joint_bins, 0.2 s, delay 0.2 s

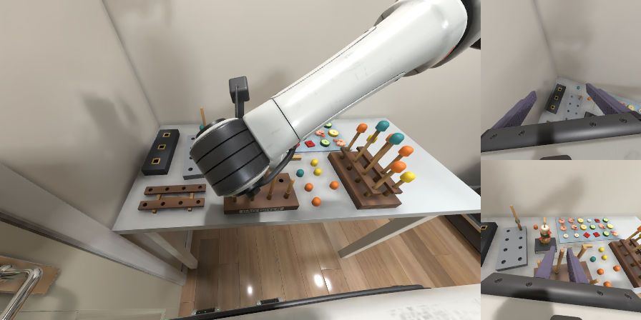R joints 121 11 -107 126 -110 97 -48, 448 -74 180, 73 -24 -64, -31 -95 0, 29. L joints 142 0 -125 38 117 -94 50, 611 155 483, 52 24 -82, 42 -91 0, 128. Torso joints 352. Camera 149 -9 460, 67 -8 -74, -11 -99 0

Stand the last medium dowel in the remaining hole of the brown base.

134 132 135 124 135 128 116 59 128 128 128 128 128 128 128 255 128
